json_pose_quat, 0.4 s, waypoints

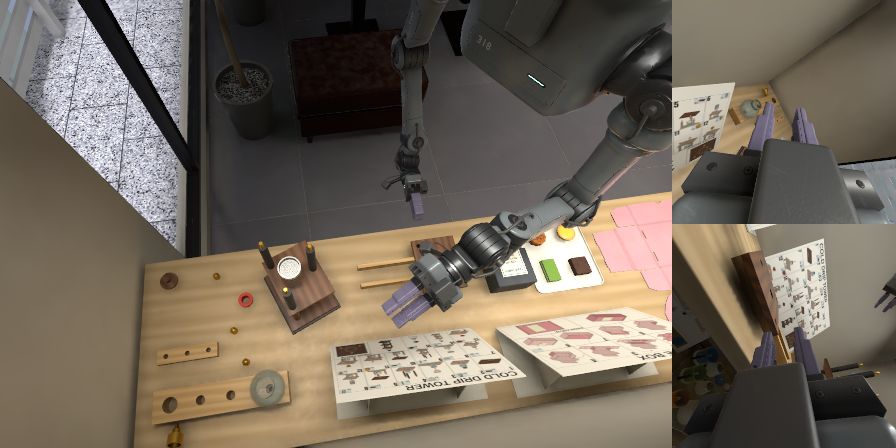R 194 -4 61, 55 83 1, 6 -5 100, 26. L 570 212 447, 96 -7 -28, 13 -76 63, 26. Base. Camera 754 261 1164, -27 -33 -90, -78 63 0
{"right": {"position": [0.194, -0.004, 0.061], "rotation": [0.179, 0.229, 0.664, 0.688], "gripper": 0.026}, "left": {"position": [0.570, 0.212, 0.447], "rotation": [0.232, 0.758, 0.255, 0.554], "gripper": 0.026}, "base": [0.000, 0.000, 0.000]}

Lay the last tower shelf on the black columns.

{"right": {"position": [0.194, 0.056, 0.034], "rotation": [0.185, 0.183, 0.680, 0.685]}}
